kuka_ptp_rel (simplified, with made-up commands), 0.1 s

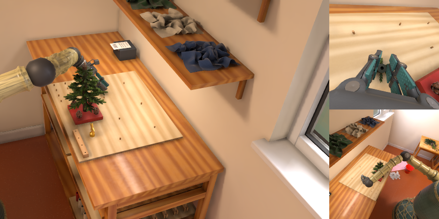R joints 109 -10 64 79 -110 -79 -68, 826 280 871, 67 -22 -71, -32 -95 0, 23. Torso joints 515. Camera 699 -1456 2084, 21 77 -61, 98 -18 12

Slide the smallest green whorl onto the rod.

PTP_REL {A1 1.15, A2 0.31, A3 0.74, A4 0.14, A5 0.95, A6 -0.48, A7 -0.84}
GRIP(0.0)
SET_torso({t1 -1.1})
